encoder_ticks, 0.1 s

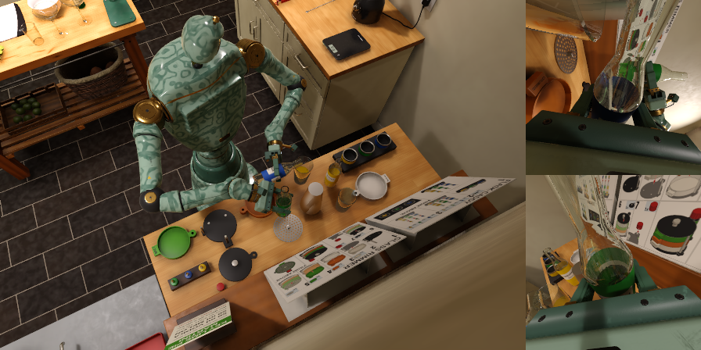R joints 81 38 -87 104 33 -35 -113, 605 -39 248, 72 60 -35, 64 -77 1, 57. L joints 30 40 -64 121 -28 -36 -12, 465 38 163, 80 -60 -6, -4 -15 99, 57. Torso joints 376. Base. Camera 895 -412 1444, -33 29 -90, 66 76 0
2966,2484,1063,3228,2429,1646,763,57,2389,2506,1318,3429,1724,1633,1911,57,376,0,0,2048

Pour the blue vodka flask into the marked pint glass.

2966,2485,1063,3230,2429,1644,764,47,2388,2506,1319,3431,1724,1633,1913,47,376,0,0,2048
